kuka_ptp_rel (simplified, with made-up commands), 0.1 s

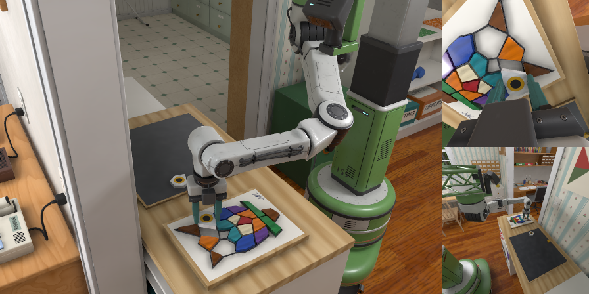R joints -64 71 82 74 -70 -92 -75, 839 225 65, 0 0 -100, 92 -39 0, 45. Torso joints 447. Base. Camera 1259 920 818, -46 -70 -55, -84 54 3

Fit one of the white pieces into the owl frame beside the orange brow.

PTP_REL {A1 -0.24, A2 -0.29, A3 -0.14, A4 -0.51, A5 0.25, A6 0.37, A7 -0.18}
GRIP(39.1)
